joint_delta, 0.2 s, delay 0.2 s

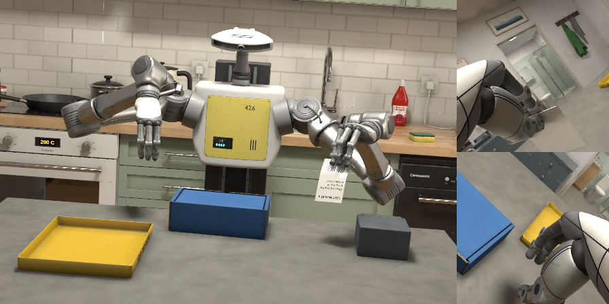R joints 69 54 -38 112 63 -94 52, 684 -200 170, 0 1 -100, 99 17 0, 39, tips 14 23 134, 24 78 135, 7 79 135, -11 80 132. L joints 43 46 -7 106 55 -53 8, 773 281 201, 61 -33 -72, -63 36 -69, 0, tips 17 -44 134, 26 -54 135, 7 -58 135, -11 -51 131. Torso joints 582. Base. Camera 2516 91 559, -98 -5 -20, -6 100 6

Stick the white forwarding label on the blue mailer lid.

R501500501499501499500499t500501500i500500500m500500500r500500500 L585474463418783483280500t502482493i497512495m499507497r500499500 T499 B500500500
